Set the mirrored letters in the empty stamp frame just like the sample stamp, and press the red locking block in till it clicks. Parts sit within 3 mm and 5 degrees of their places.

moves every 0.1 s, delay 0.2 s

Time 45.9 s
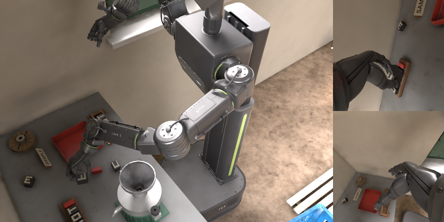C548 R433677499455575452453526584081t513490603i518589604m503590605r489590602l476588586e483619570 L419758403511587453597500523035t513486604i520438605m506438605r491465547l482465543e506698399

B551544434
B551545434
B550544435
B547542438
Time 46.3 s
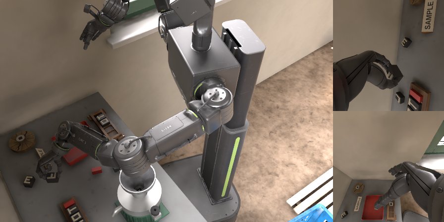C548 R423677496446575461471526592081t513490603i518589604m503590605r489590602l476588586e487619557 L391758405502587451600500504035t513486604i520438605m506438605r491465547l482465543e476697385

B543538443
B538534449
B533530456
B526525465
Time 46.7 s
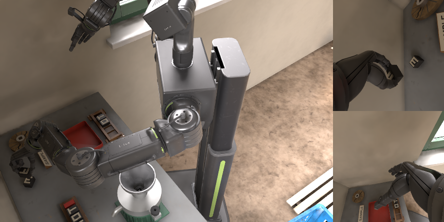C548 R414677495440575472488526596081t513490603i518589604m503590605r489590602l476588586e487619543 L365758411493587452599500485035t513486604i520438605m506438605r491465547l482465543e444697375

B519518474
B511511484
hold
hold
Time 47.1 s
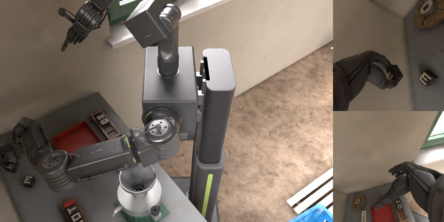C548 R408677495438575478497526596081t513490603i518589604m503590605r489590602l476588586e487619535 L352758416488588453597500476035t513486604i520438605m506438605r491465547l482465543e425697373

hold
hold
hold
hold
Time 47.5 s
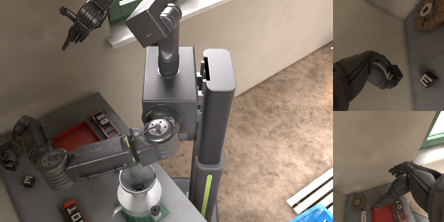C548 R409677496438575478498527596081t513490603i518589604m503590605r489590602l476588586e487619534 L353757417488587453597500475035t513486604i520438605m506438605r491465547l482465543e424697373

hold
L502498500
hold
hold
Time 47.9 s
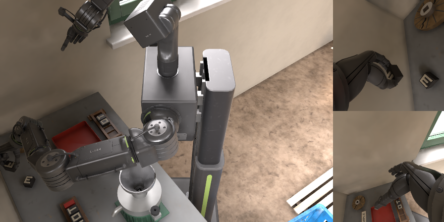C548 R409677496438575478498526596081t513490603i518589604m503590605r489590602l476588586e486619534 L352758417488587453597500475035t513486604i520438605m506438605r491465547l482465543e424697373

hold
L508500505500503500500
L516501510500508501500
L524503516499514501500
